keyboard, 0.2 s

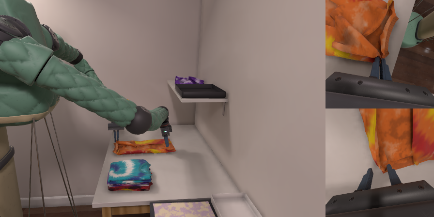R 38 627 1385, 17 98 3, -12 -1 99, 40. L -310 664 1497, 7 93 -37, -98 -1 -20, 5. Base. Camera 1472, 1 27 96, 100 -2 0

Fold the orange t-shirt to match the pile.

R> d2 f10 w1 L> z2
